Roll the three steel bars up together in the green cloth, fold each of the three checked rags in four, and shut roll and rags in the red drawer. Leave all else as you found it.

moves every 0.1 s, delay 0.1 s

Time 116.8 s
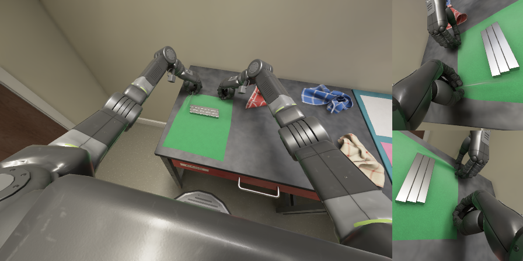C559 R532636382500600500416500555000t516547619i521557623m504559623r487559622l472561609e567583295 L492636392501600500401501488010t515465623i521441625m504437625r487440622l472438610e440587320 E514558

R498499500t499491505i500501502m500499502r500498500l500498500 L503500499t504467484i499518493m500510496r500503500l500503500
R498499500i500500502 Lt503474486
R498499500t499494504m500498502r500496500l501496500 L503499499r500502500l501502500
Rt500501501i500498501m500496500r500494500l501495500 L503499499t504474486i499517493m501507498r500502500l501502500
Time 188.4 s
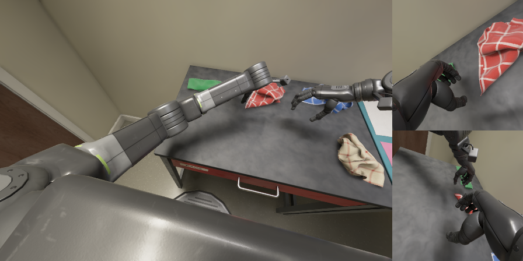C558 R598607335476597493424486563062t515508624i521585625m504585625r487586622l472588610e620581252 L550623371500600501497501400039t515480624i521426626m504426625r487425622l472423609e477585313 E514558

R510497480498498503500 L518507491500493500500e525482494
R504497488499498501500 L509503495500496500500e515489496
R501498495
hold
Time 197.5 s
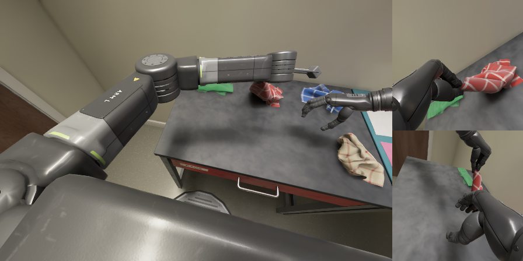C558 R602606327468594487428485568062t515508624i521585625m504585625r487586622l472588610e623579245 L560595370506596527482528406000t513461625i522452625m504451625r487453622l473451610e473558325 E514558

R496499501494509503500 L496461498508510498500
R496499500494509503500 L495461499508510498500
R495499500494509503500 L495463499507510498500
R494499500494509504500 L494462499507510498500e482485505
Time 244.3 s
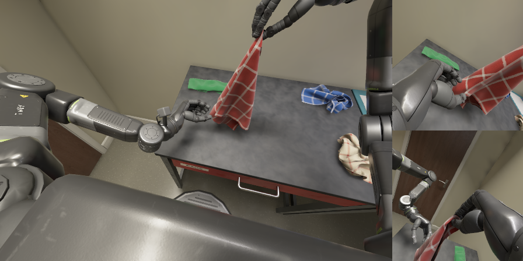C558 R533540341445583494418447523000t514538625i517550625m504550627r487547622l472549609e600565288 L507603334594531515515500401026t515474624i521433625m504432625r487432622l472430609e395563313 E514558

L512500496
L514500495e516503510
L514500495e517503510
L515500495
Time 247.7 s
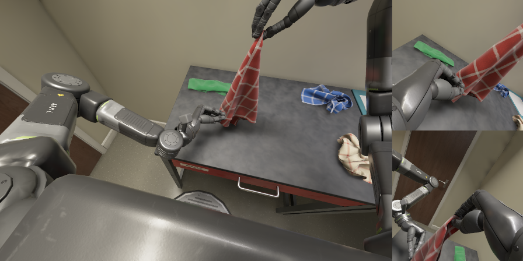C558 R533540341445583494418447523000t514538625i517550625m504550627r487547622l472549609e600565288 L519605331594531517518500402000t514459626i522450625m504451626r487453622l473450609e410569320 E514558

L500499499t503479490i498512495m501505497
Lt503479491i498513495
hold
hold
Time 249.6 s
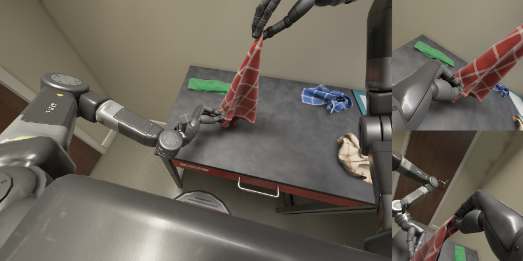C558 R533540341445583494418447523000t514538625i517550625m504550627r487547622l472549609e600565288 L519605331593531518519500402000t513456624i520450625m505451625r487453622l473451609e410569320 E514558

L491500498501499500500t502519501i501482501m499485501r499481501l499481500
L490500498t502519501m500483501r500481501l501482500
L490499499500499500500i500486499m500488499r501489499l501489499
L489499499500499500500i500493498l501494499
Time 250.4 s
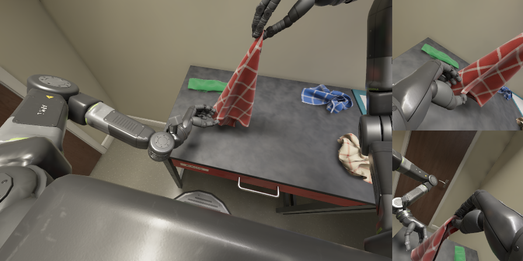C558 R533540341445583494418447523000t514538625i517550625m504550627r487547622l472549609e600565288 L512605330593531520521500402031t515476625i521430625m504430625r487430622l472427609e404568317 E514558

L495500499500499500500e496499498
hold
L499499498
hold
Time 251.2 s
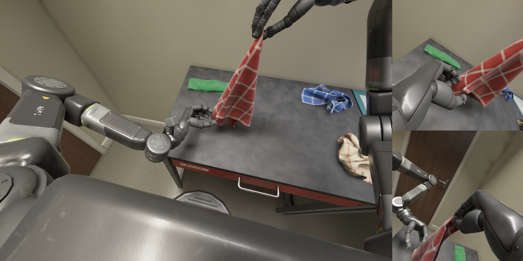C558 R533540341445583494418447523000t514538625i517550625m504550627r487547622l472549609e600565288 L510605330593531521522500403032t515477625i521430625m504430626r487430622l472427609e402568316 E514558

hold
hold
hold
hold
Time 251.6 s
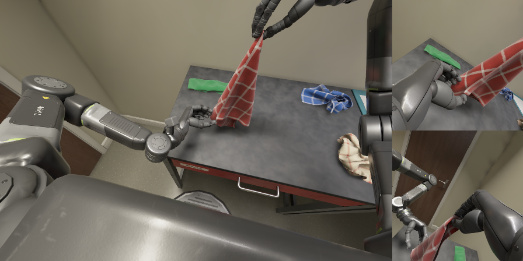C558 R533540341445583494418447523000t514538625i517550625m504550627r487547622l472549609e600565288 L510605330593531521522500403032t515477625i521430625m504430626r487430622l472427609e402568316 E514558

hold
hold
hold
hold
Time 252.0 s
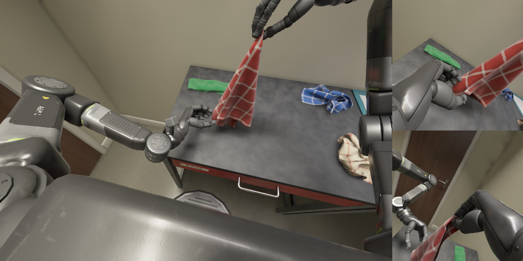C558 R533540341445583494418447523000t514538625i517550625m504550627r487547622l472549609e600565288 L510605330593531521522500403032t515477625i521430625m504430626r487430622l472427609e402568316 E514558

hold
hold
hold
hold
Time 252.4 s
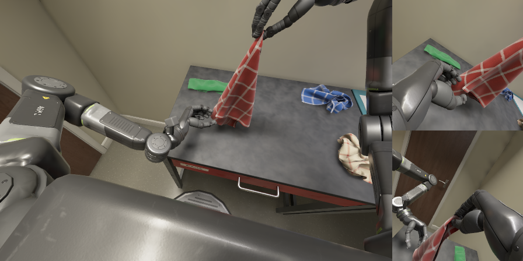C558 R533540341445583494418447523000t514538625i517550625m504550627r487547622l472549609e600565288 L510605330593531521522500402032t515477625i521430625m504430626r487430622l472427609e402568316 E514558

hold
hold
hold
hold
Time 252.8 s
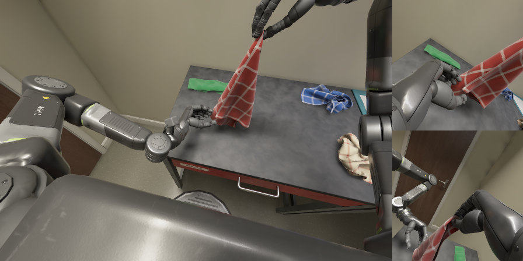C558 R533540341445583494418447523000t514538625i517550625m504550627r487547622l472549609e600565288 L510605330593531521522500402032t515477625i521430625m504430626r487430622l472427609e402568316 E514558

hold
hold
hold
hold
L500498499500500503500t500499500i500501500m500502500r500501500l500501500
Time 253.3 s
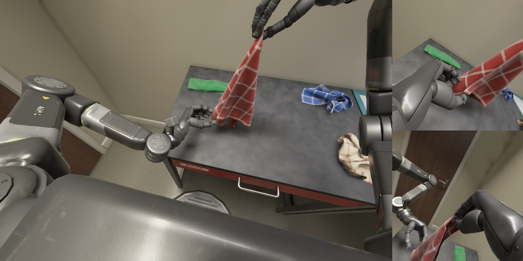C558 R533540341445583494418447523000t514538625i517550625m504550627r487547622l472549609e600565288 L510605330593531521522500402032t515477625i521430625m504430626r487430622l472427609e402568316 E514558

L500497499499500506500
L501495499498499509500m500501500
L501495498497499511500
L500496498498499511500e511481511
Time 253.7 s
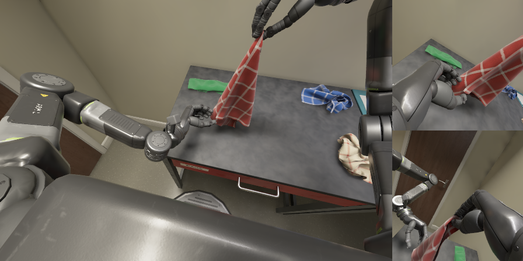C558 R533540341445583494418447523000t514538625i517550625m504550627r487547622l472549609e600565288 L510605330591537521523500403030t515476625i521431625m504431626r487430622l472428609e403566317 E514558

Le509483509
L500499499500500503500
hold
hold
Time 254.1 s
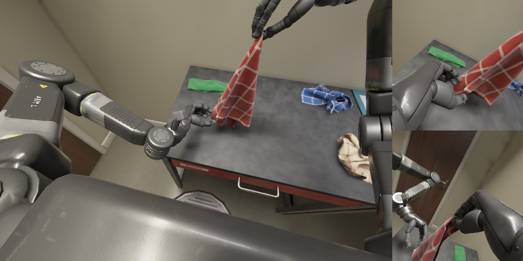C558 R533540341445583494418447523000t514538625i517550625m504550627r487547622l472549609e599565288 L509605330586546521523500403030t515476625i521431625m504431626r487431622l472428609e406560320 E514558

hold
R502497503 L498499500500501500500
R503494508 L497499501500502499500
R505492513 L494500503500502498500
R505491517500501500500 L493500503500503497500
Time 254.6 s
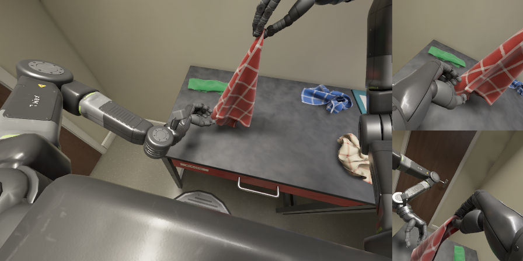C558 R533540342445583494418447523000t514538625i517550625m504550627r487547622l472549609e599564289 L509605330587546520522500403030t515476625i521431625m504431626r487431622l472428609e404560320 E514558

R506491519500502500500 L491501504500503498500
R507493520 L491500504501504498500
R507494519501502500500 L491501505501504498500
R507496520 L492501505501504497500
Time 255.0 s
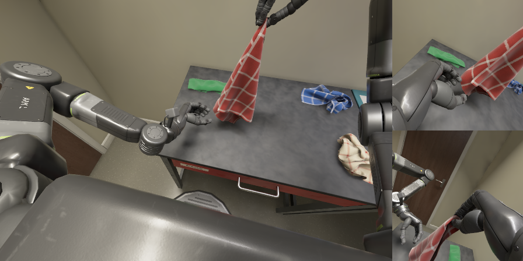C558 R536537349445583494418447524000t514538625i517550625m504550627r487547622l472549609e596559292 L506605332589543517518500402030t515476625i521431625m504431626r487431622l472428609e399559317 E514558

R508498521500502500500 L492501505500504498500
R508500523 L491501505500504499500
R510502525500502500500 L490502506500505500500
R509503525501502500500 L490503506500505500500
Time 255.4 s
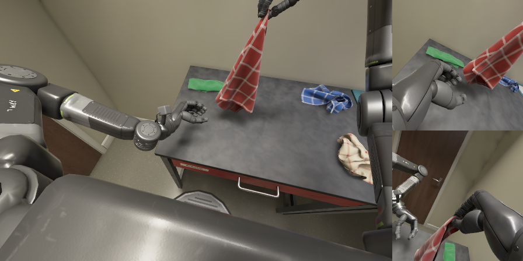C558 R538536358444583495419447526000t514538625i517550625m504550627r487547622l472549609e592554295 L503606334591541512513500401030t515476625i521431625m504431626r487431622l472428609e393557313 E514558

R508505521 L491504506500505500500
R506505516501502499500 L491504506500505500500
R504508509 L492504506500505500500
R502511503500501499500 L493504506500504500500
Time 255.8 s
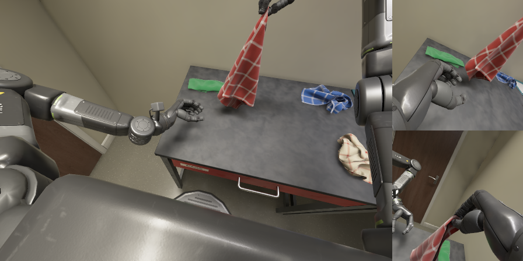C558 R541538367444583497420447527000t514538625i517550625m504550627r487547622l472549609e588548298 L500607336591540506507500400030t515476625i521431625m504431626r487431622l472428609e388556308 E514558

R500517498499501499500 L494504505500504500500
R500522495499501498500e509516496 L494505505500504500500
R499524494500500498500 L495506505500504500500
R498524492500500498500 L496507505500503500500
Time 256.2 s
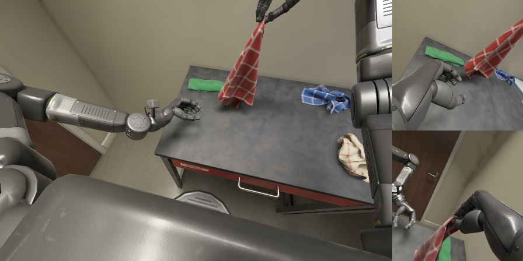C558 R541544368446584497419449529000t514538625i517550625m504550627r487547622l472549609e589552297 L497609338591540501501500400030t515476625i521431625m504431626r487431622l472428609e385556306 E514558

R496520490 L497507506500503500500
R495517488 L497507506501503501500
R492513485 L498507506
R490511482 L499508506500502500500
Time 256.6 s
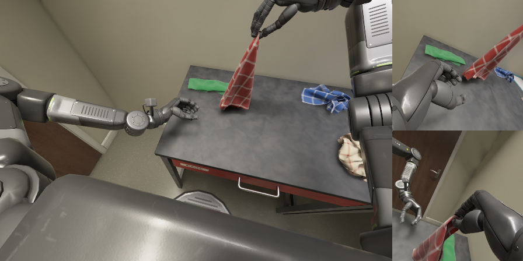C559 R540552365447585497418450529000t514538625i517550625m504550627r487547622l472549609e592559294 L495612341591541497497500400030t515476625i521431625m504431626r487431622l472428609e384557304 E514558

R489509480 L500509505
R490508480 L500509504500502500500
R490506481 L501508503
R491504483 L501508503
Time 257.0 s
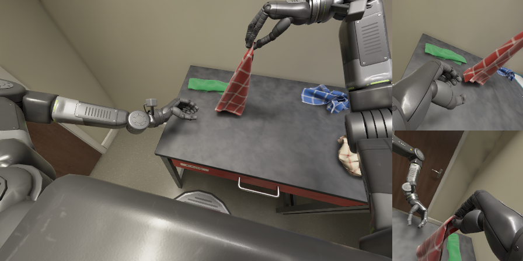C558 R536557358447585497418450529000t514538625i517550625m504550627r487547622l472549609e595567291 L495616343591540495494499400030t515476625i521431625m504431626r487431622l472428609e385559305 E514558

R493502486 L501506501
R495501489 L501504500
R497500493 L501502499
R499499496
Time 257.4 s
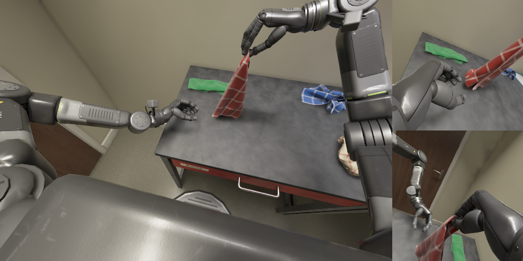C558 R533558353447585497418450529000t514538625i517550625m504550627r487547622l472549609e597571288 L495619344591541494494500400030t515476625i521431625m504431626r487431622l472428609e386561305 E514558

hold
hold
hold
hold
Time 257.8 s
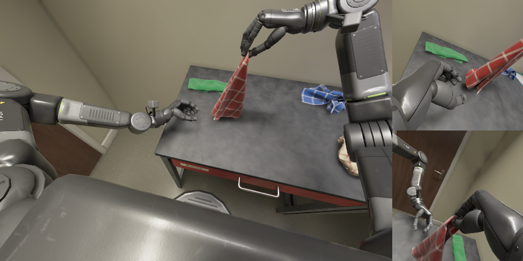C558 R532558352447585497418450529000t514538625i517550625m504550627r487547622l472549609e597571288 L495619344591541494494500400030t515476625i521431625m504431626r487431622l472428609e386561305 E514558

hold
hold
hold
hold
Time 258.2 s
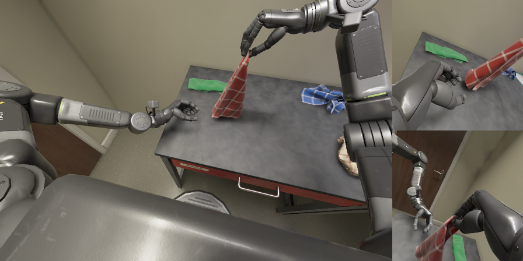C558 R532558352447585497418450529000t514538625i517550625m504550627r487547622l472549609e597571288 L495619344591541494494500400030t515476625i521431625m504431626r487431622l472428609e386561305 E514558

hold
hold
hold
hold
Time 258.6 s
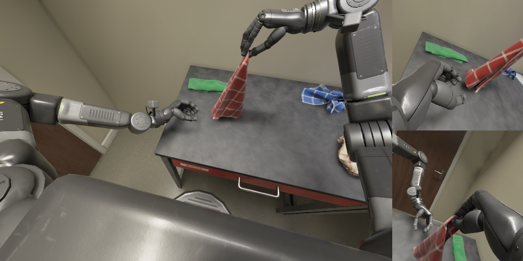C558 R532558352447585497418450529000t514538625i517550625m504550627r487547622l472549609e597571288 L495619344591541494494500400030t515476625i521431625m504431626r487431622l472428609e386561305 E514558

hold
hold
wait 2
L504500498500498500500
L508501496500497500500
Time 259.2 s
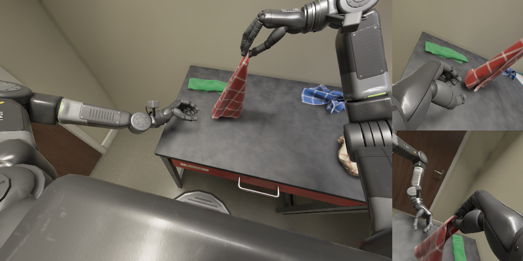C558 R532558352447585497418450529000t514538625i517550625m504550627r487547622l472549609e597571288 L495619344591541494494500400030t515476625i521431625m504431626r487431622l472428609e386561305 E514558

L512502494500495500500
L514504493500494500500
L516504492500493500500e518505515
L516504492500493500500
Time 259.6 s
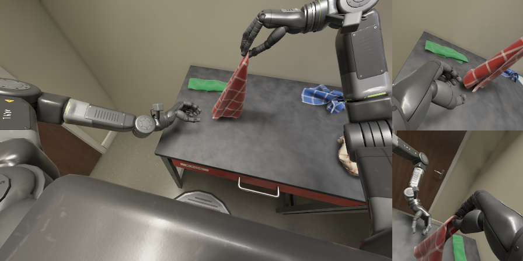C558 R532558352447585497418450529000t514538625i517550625m504550627r487547622l472549609e597571288 L499620343591541499499500400030t515476625i521431625m504431626r487431622l472428609e389562308 E514558

L516502493500493500500
L516503494500493500500
L516501494500494500500
L516501495500496500500
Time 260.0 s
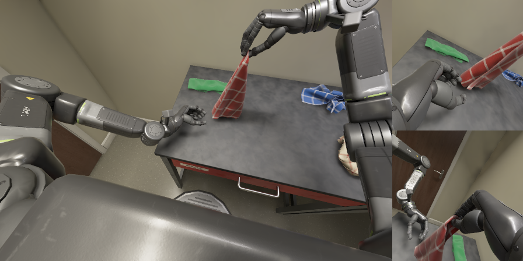C558 R532558352447585497418450529000t514538625i517550625m504550627r487547622l472549609e597571288 L505622341591540507508499400030t515476625i521431625m504431626r487431622l472428609e396565313 E514558

L517500497
L517500499501499500500
L516499500
L514500501500499500500
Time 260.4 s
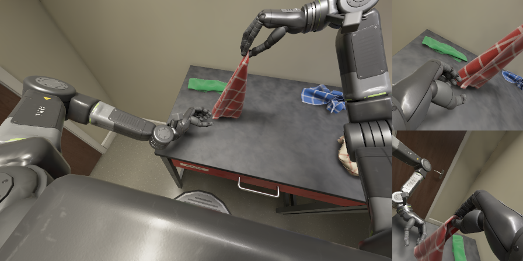C558 R532558352447585497418450529000t514538625i517550625m504550627r487547622l472549609e597571288 L511622340591540511512500401030t515476625i521431625m504431626r487431622l472428609e403568317 E514558

L512499501
L509499501
hold
hold
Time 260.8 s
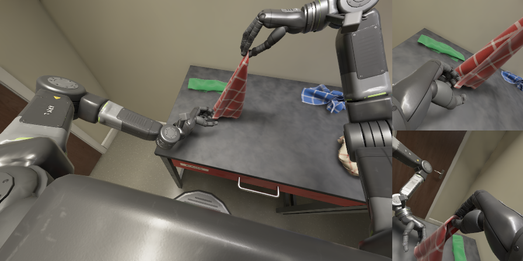C558 R532558352447585497418450529000t514538625i517550625m504550627r487547622l472549609e597571288 L515622341591540512513499401030t515476625i521431625m504431626r487431622l472428609e407570319 E514558

hold
L501500500
L502500500
L504500500
L504499499
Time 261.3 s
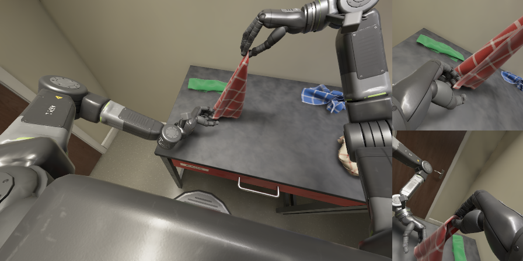C558 R532558352447585497418450529000t514538625i517550625m504550627r487547622l472549609e597571288 L516622341591540512513500401030t515476625i521431625m504431626r487431622l472428609e408570319 E514558

L503499499
L501499499
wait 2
L499499500t500497500i500501500m500501500r500502500l500503500
L499499501t500492498i500504499m500502499r500505500l500505500
